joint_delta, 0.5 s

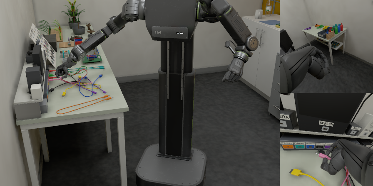R joints -61 34 44 91 28 -28 87, 140 -681 76, 43 -1 -90, -2 -100 0, 1, tips 15 28 90, 16 47 92, 5 37 53, -8 33 49, -18 34 44. L joints 120 -4 136 127 -63 -78 -111, 419 303 262, 4 -50 -87, -100 -9 0, 0, tips 14 -36 90, 16 -45 92, 5 -37 57, -8 -35 51, -18 -34 46. Torso joints 822. Base. Camera 1820 343 827, -87 -27 -41, -28 96 -3

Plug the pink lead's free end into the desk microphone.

R632370662587355167604499t504524483i506477480m500500499r499502499l500501499 L499500500500501500499500t500498499i500503499 B500500500
